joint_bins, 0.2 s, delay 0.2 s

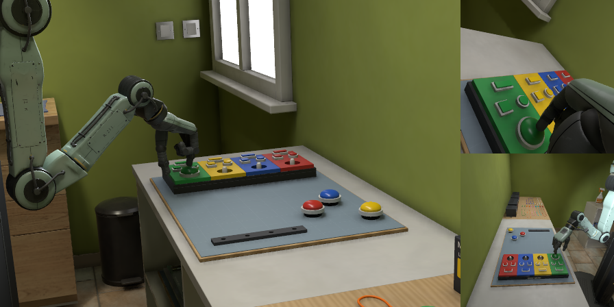R joints -34 -9 139 10 -91 -12, 367 259 90, 4 5 -100, 65 76 6, 40, tips 19 14 149, 20 95 149, 8 53 89, -13 48 79. Torso joints 611. Base. Camera 678 -1611 572, -9 97 -24, 100 8 -5

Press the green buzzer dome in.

128 131 135 128 119 130 96 128 128 128 128 129 128 128 128 128 128 128 128 128 128 128 128
